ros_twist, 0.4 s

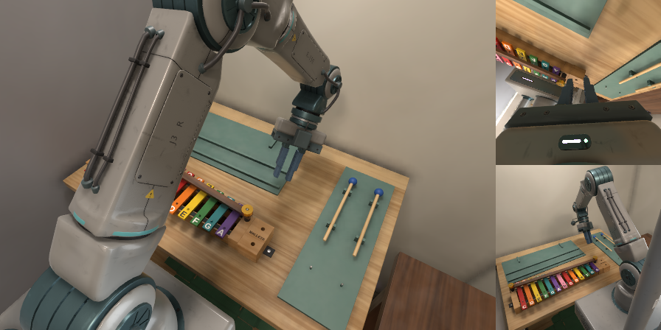R 482 -54 936, -59 1 -81, 41 -86 -30, 20. Camera 67 -213 1436, 58 36 -73, 53 -85 1

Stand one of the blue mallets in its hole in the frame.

twist: {linear: {x: 0.046, y: -0.251, z: -0.008}, angular: {x: -0.57, y: 0.29, z: -0.69}}
gripper: {position: 0.020}
